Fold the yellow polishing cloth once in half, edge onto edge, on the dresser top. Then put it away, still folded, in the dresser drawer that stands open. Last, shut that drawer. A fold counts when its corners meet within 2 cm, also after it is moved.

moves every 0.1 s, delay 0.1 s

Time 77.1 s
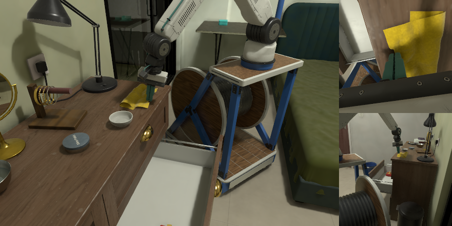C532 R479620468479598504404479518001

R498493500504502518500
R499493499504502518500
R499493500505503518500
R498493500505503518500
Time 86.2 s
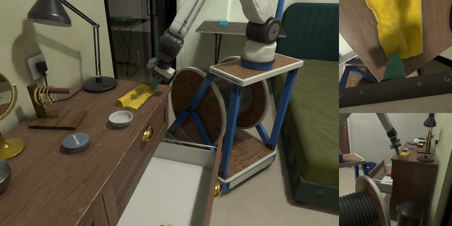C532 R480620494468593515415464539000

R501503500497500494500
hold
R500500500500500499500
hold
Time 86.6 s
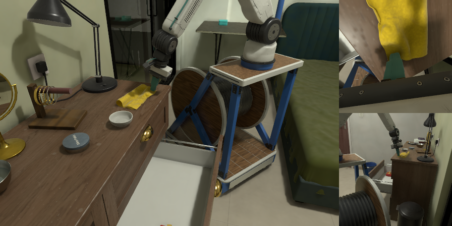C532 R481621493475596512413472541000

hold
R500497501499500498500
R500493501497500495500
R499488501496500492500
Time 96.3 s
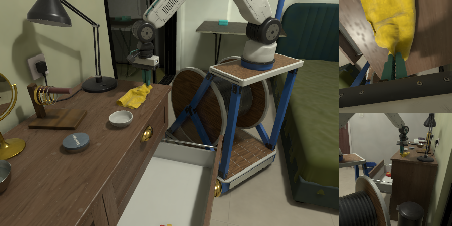C532 R474613493500600500409500542004

R494469488
R493463485
R492459482
R491457480
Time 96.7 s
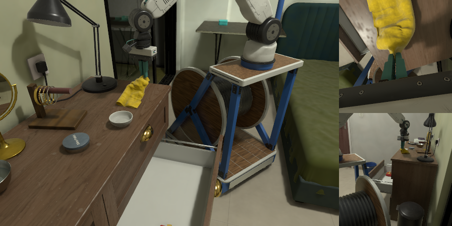C532 R471598487500600500409500542004

R491458477
R492460476
R495467476
R498475478
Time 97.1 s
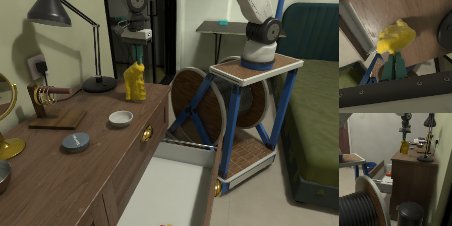C532 R468580477500600500409500542004

R499484483
R499490489
R500495494
hold
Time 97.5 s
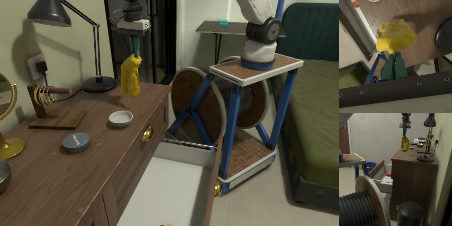C532 R467573470500600500409500542004

hold
hold
hold
hold
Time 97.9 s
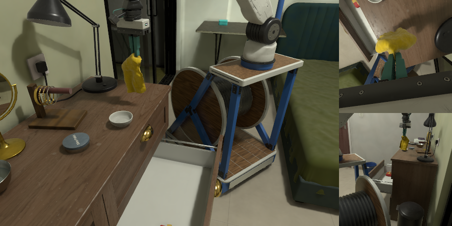C532 R468573470500600500409500542004

hold
hold
hold
hold
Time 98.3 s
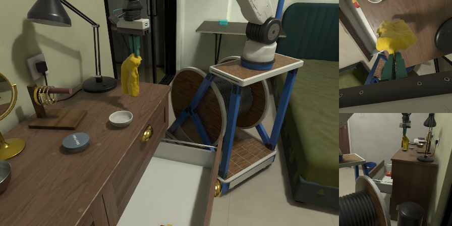C532 R468573470500600500409500542004

hold
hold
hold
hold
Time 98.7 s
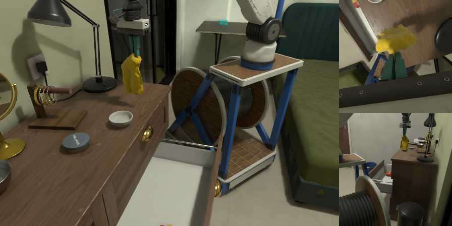C532 R468573470500600500409500542004

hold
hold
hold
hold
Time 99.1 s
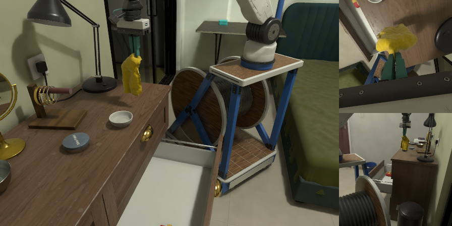C532 R468573470500600500409500542004

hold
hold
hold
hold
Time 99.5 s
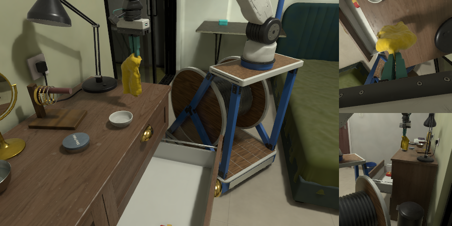C532 R467573470500600500409500542004

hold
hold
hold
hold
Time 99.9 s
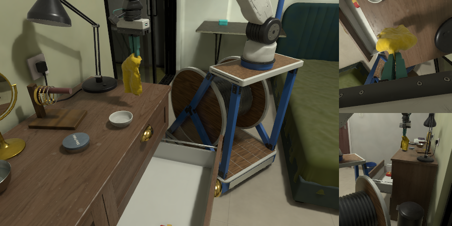C532 R467573470500600500409500542004

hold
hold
R504500497
R510501492500499500500
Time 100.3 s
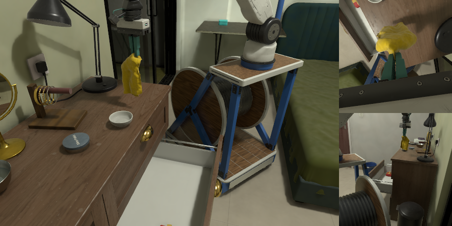C532 R468573470500600500409500542004

R519501485501498500500
R527501480501497500500
R535501474501496500500
R539502470501495499500
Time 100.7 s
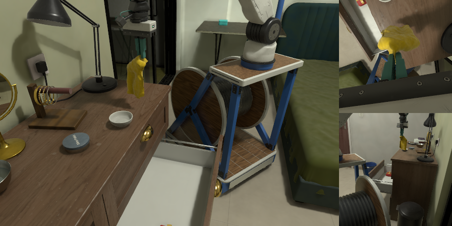C532 R478574462500600501408500539004

R541502468502495499500
R540503469502496499500
R539507468501495499500
R536511466501495499500
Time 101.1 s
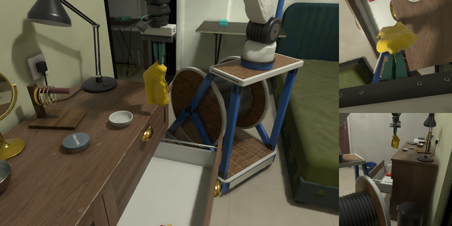C532 R496575448501600504405500532004

R531518465502496499500
R525526465503497499500
R517532466503499499500
R510536468503500499500
